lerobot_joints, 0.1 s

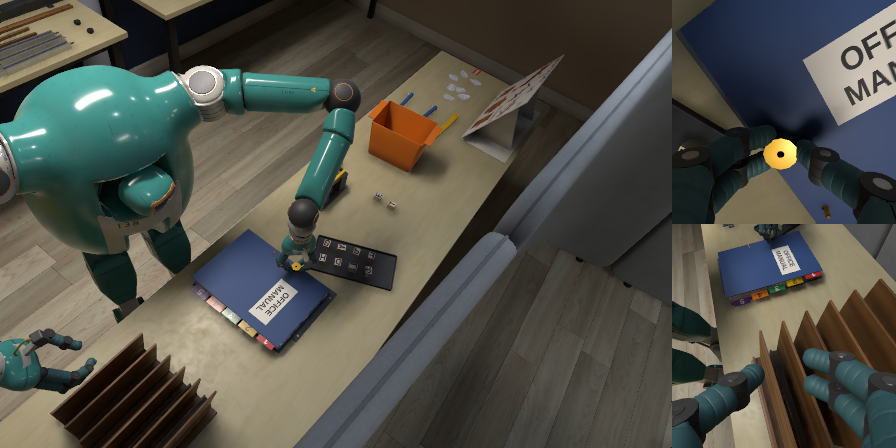R joints 35 62 6 110 109 -98 46, 399 -257 270, 0 68 -73, 100 -5 -4, 29, tips 0 -24 145, 12 23 146, -12 23 146. L joints 87 77 -100 119 -101 59 -49, 382 281 55, 1 0 -100, -38 -93 0, 14, tips 0 16 145, 12 -14 146, -12 -16 146. Torso joints 466. Base. Camera 870 -216 1152, -38 49 -78, 65 75 15
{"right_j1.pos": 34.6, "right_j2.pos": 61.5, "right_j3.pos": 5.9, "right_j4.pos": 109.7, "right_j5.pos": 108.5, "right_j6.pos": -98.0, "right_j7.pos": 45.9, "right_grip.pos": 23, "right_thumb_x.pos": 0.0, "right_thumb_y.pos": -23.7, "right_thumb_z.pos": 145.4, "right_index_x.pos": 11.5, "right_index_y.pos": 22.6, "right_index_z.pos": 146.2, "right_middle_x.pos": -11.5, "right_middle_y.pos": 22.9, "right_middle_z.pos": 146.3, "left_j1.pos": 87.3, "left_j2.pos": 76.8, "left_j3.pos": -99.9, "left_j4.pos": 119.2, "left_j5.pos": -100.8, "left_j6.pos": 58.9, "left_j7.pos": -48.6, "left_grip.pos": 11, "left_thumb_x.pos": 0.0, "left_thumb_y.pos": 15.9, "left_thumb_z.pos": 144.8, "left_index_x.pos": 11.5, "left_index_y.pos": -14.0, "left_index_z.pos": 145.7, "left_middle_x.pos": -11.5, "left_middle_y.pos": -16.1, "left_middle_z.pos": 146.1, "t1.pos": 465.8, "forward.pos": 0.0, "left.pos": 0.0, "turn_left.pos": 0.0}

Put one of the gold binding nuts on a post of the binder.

{"right_j1.pos": 34.5, "right_j2.pos": 61.4, "right_j3.pos": 5.7, "right_j4.pos": 109.6, "right_j5.pos": 108.4, "right_j6.pos": -98.0, "right_j7.pos": 45.8, "right_grip.pos": 23, "right_thumb_x.pos": 0.0, "right_thumb_y.pos": -23.6, "right_thumb_z.pos": 145.3, "right_index_x.pos": 11.5, "right_index_y.pos": 22.7, "right_index_z.pos": 146.2, "right_middle_x.pos": -11.5, "right_middle_y.pos": 23.1, "right_middle_z.pos": 146.1, "left_j1.pos": 88.8, "left_j2.pos": 76.6, "left_j3.pos": -102.3, "left_j4.pos": 119.1, "left_j5.pos": -100.4, "left_j6.pos": 57.5, "left_j7.pos": -78.1, "left_grip.pos": 0, "left_thumb_x.pos": 0.0, "left_thumb_y.pos": -3.7, "left_thumb_z.pos": 135.9, "left_index_x.pos": 11.5, "left_index_y.pos": -0.2, "left_index_z.pos": 139.9, "left_middle_x.pos": -11.5, "left_middle_y.pos": 0.0, "left_middle_z.pos": 140.0, "t1.pos": 466.6, "forward.pos": 0.0, "left.pos": 0.1, "turn_left.pos": 0.0}
